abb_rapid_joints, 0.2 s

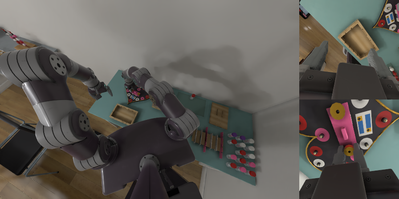R joints -20 76 16 43 0 46 162, 553 -8 55, -1 0 -100, -62 79 1, 22. L joints 0 24 14 109 0 32 0, 426 190 259, 0 0 -100, 0 -100 0, 94. Torso joints 805. Base. Head -17 63. Camera 3 -18 880, 43 -13 -89, -30 -95 0
T_ROB_R: MoveAbsJ [-20.1,75.7,16.5,42.9,0.2,45.6,161.7], vmax, fine, tool0;
T_ROB_R: g_MoveTo 22.3;
T_ROB_L: MoveAbsJ [0.1,24.3,14.5,109.3,-0.1,31.9,0.0], vmax, fine, tool0;
T_ROB_L: g_MoveTo 94.0;
Set_torso [804.8];
Set_base [0.0,0.0,0.0];
Set_head [-17.3,63.1];

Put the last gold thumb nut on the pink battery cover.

T_ROB_R: MoveAbsJ [-20.2,75.8,16.5,42.8,-0.1,45.3,164.8], vmax, fine, tool0;
T_ROB_R: g_MoveTo 0.4;
T_ROB_L: MoveAbsJ [0.1,24.3,14.5,109.3,-0.1,32.0,0.0], vmax, fine, tool0;
Set_base [0.0,-0.1,0.0];
